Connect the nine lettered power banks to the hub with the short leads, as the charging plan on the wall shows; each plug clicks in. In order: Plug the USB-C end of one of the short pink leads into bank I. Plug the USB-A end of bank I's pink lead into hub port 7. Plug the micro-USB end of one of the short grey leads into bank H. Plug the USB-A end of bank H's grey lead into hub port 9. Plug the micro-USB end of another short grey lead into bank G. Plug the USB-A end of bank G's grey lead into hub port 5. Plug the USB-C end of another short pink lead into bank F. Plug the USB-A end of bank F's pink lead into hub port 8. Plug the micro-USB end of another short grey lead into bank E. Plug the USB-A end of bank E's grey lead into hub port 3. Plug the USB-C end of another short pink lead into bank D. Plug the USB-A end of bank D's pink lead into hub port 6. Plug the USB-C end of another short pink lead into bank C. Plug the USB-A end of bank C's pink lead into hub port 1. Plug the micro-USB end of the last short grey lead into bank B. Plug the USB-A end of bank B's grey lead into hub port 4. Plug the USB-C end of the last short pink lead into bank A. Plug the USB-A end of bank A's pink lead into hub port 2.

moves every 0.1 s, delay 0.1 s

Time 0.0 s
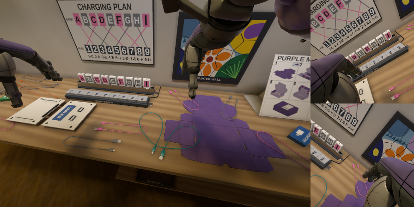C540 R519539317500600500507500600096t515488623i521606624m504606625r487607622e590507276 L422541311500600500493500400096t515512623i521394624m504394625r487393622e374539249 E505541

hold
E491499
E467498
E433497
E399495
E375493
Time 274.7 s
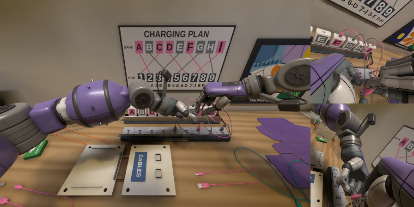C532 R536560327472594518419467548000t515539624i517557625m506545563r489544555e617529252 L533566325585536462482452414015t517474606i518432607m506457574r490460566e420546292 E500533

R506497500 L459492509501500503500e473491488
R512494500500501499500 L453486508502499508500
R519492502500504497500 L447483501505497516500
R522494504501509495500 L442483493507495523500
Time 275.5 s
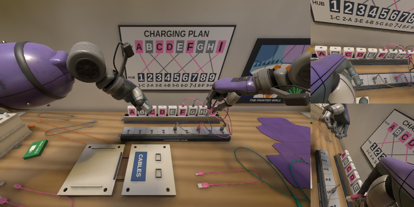C532 R548558331492597524429477566000t515539624i517557625m506545563r489544555e618526248 L491557324563574477511462408015t517474606i518432607m506457574r490460566e398530279 E500533

R510508514503526485500 L441486487508494530500e488474481
R510508514502526485500 L442487487508494530500e489479482
R510508515503526485500 L441487487508494530500e490482482
R510507515503526485500 L445489488507495528500e491486483
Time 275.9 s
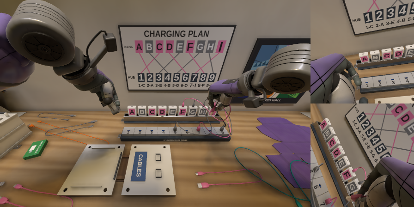C532 R554561337521595525453487588000t515539624i517557625m506545563r489544555e614521255 L465553319529595492531482407015t517474606i518432607m506457574r490460566e392519271 E500533

R511509515503526484500 L455491490506496523500e493490486
R511510516502526484500 L468494493504497517500
R510511515502524485500 L484496497502498509500
R509515513501521487500
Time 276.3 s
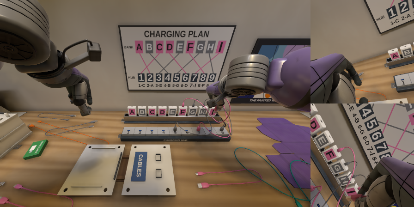C532 R559565343547587516485490598000t515539624i517557625m506545563r489544555e605516268 L448549316502600500539499408015t517474606i518432607m506457574r490460566e388515264 E500533

R506522509501514491500
R503529504501507495500
R501533501500503498500 L500500500
R500532500500501499500e495513508
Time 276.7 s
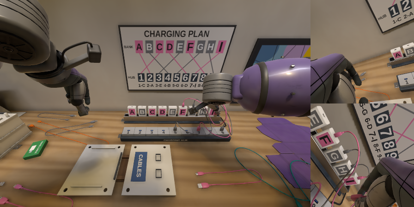C532 R562574346559581508502489599000t515539624i517557625m506545563r489544555e596518278 L447549316500600500539500408015t517474606i518432607m506457574r490460566e388515264 E500533

R499526500e497508505
R499518499
R500510500
hold
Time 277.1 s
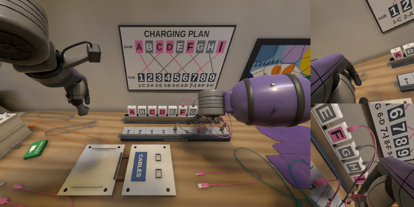C532 R562583346559580507502489599000t515539624i517557625m506545563r489544555e595522280 L447549316500600500539500408015t517474606i518432607m506457574r490460566e388515264 E500533

R500500500
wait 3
R501504500500501501500
R501508500500502502500
R501514500500503503500
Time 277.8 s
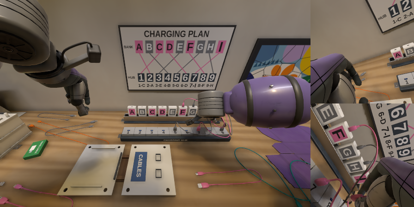C532 R562584346559581507502489599000t515539624i517557625m506545563r489544555e595523280 L447549316500600500539500408015t517474606i518432607m506457574r490460566e388515264 E500533

R501517500500503503500
R501518500500503503500
R501515500501503503500
R500509500
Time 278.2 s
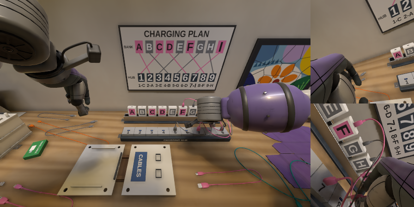C532 R562590346556583505506490599000t515539624i517557625m506545563r489544555e594526281 L447549316500600500539500408015t517474606i518432607m506457574r490460566e388515264 E500533

R500504500
hold
hold
hold
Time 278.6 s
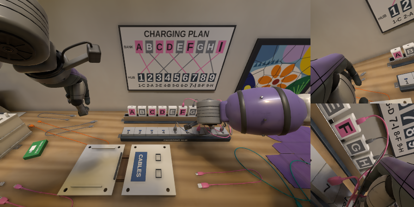C532 R562593346554584505509489599000t515539624i517557625m506545563r489544555e594528281 L447549316500600500539500408015t517474606i518432607m506457574r490460566e388515264 E500533

R499500500
hold
R499501499
R500502499
R500503500
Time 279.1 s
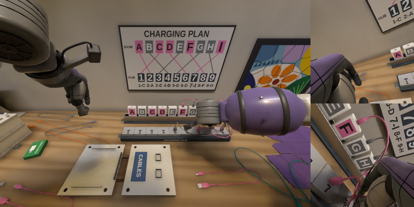C532 R562593346554584505509489599000t515539624i517557625m506545563r489544555e594528282 L447549316500600500539500408015t517474606i518432607m506457574r490460566e388515264 E500533

R500503500
R500503500
R500502500
hold
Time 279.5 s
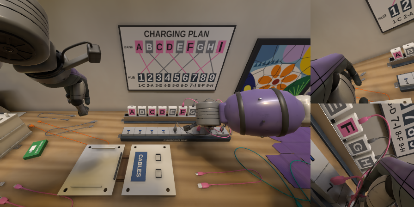C532 R562594346554584505509489599000t515539624i517557625m506545563r489544555e594528282 L447549316500600500539500408015t517474606i518432607m506457574r490460566e388515264 E500533

hold
R501503500500500507500e506497495
R502506500500500512500
R502504500500500510500
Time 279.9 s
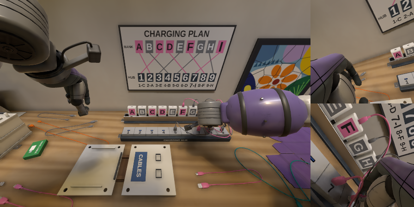C532 R562595345549587505509489599000t515539624i517557625m506545563r489544555e595528281 L447549316500600500539500408015t517474606i518432607m506457574r490460566e388515264 E500533

R500501500
hold
hold
hold
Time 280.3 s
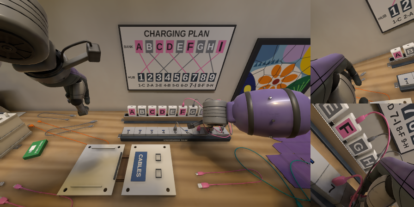C532 R562596346544590505510490599000t515539624i517557625m506545563r489544555e598528279 L447549316500600500539500408015t517474606i518432607m506457574r490460566e388515264 E500533

R500501500t502512496i501488496r500499501
R500502499501501501500t503522491i503479491m500500501
R500504499504504501500t504529486i505472486
R500507498506508500500
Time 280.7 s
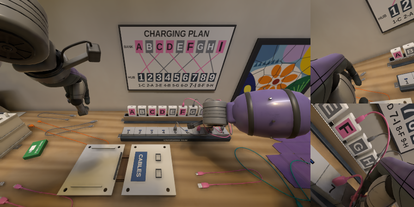C532 R562596345544590505511489599000t514540624i516557625m507545563r489543556e598528279 L447549316500600500539500408015t517474606i518432607m506457574r490460566e388515264 E500533

R499509498506509499500i505471485
R500510498505510499500m500500499
R500512498505510499500
R500513498504510499500
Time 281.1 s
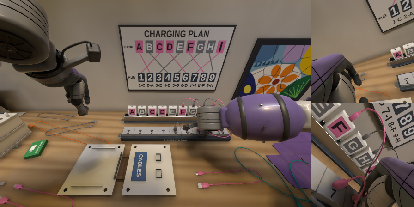C532 R562597346545589508523479595000t511542623i516557625m507545563r489543556e596531281 L447549316500600500539500408015t517474606i518432607m506457574r490460566e388515264 E500533

R500514498503510500500
R501514498503509499500
R501515497503509499500
R501515497502508499500
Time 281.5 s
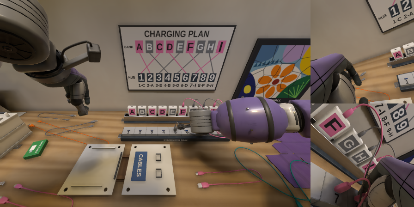C532 R561598346548587509535472589000t508544622i517557625m507545563r489543556e592533285 L447549316500600500539500408015t517474606i518432607m506457574r490460566e388515264 E500533

R502515497500506500500
R502513498499502500500
R503508498495492501500
R503503498492483501500e517490487
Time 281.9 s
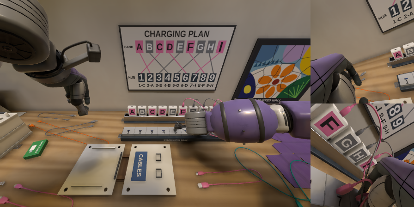C532 R561599346549587509540469586000t506546621i517558626m507545563r489543556e589535287 L447549316500600500539500408015t517474606i518432607m506457574r490460566e388515264 E500533

R503503499493486501500
R502504499
R502504499
hold
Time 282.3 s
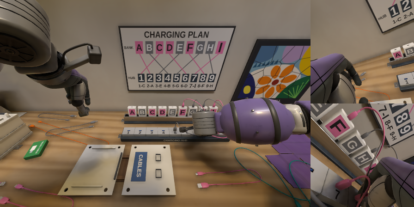C532 R561599345547588510527475593000t508544621i517558626m507545563r489543556e593533283 L447550316500600500539500408015t517474606i518432607m506457574r490460566e388515264 E500533

R502504499499499501500t509521491i504472487r500501499
R501502499497497501500t509514495i503479491
R500500500496495501500t508511497i502482493
R499500500497495500500t507506498i501486495m500500502r501499502
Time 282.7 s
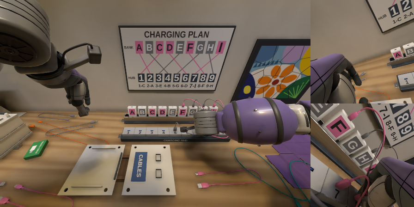C532 R561599345546588510525476594000t509544622i517558626m507545563r489543555e594533282 L447550316500600500539500408015t517474606i518432607m506457574r490460566e388515264 E500533

Rt506497501i500495498m500499504r501499505
Rt506491502i499502499m500499510r501497509
R500500499t506490502m500499506r500499507
Rt503491501i499502499m500500504r500499508
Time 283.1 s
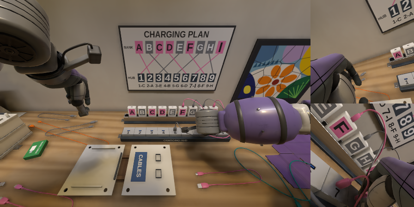C532 R561599345545589510521478595000t514538624i516560626m507543569r490541561e595532282 L447550316500600500539500408015t517474606i518432607m506457574r490460566e388515264 E500533

Rt502492501i500501500m499500504r500499507
R500500500499500500500t502488501i500506500r500499506
R498498500t502488501m499501505r499500504
R496495500497497497500t501489500i499504500m500501504
